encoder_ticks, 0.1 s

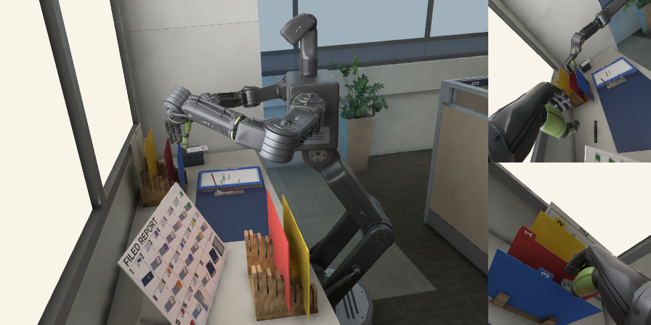R joints 67 44 -68 106 34 -63 53, 592 -143 252, 29 6 -95, 93 19 30, 12, tips 15 33 124, 21 61 125, 4 61 126, -12 61 122, -27 63 109. L joints 96 75 -78 99 130 -70 -45, 442 274 392, 9 -23 -97, -34 91 -25, 29, tips 15 -25 124, 21 -69 125, 4 -69 125, -12 -70 122, -27 -72 109. Torso joints 442. Base. Camera 145 1397 775, 9 -92 -38, -100 -7 -7
2810,2544,1277,3251,2437,1332,2647,12,15,33,124,21,61,125,4,61,126,-12,61,122,-27,63,109,3145,2900,1159,3180,3530,1257,1532,29,15,-25,124,21,-69,125,4,-69,125,-12,-70,122,-27,-72,109,442,0,0,2048

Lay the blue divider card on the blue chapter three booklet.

2783,2549,1274,3250,2411,1354,2657,12,15,33,124,21,61,125,4,61,126,-12,61,122,-27,63,109,3145,2900,1159,3180,3530,1257,1532,29,15,-25,124,21,-68,126,4,-69,125,-12,-70,122,-27,-71,109,442,0,0,2048
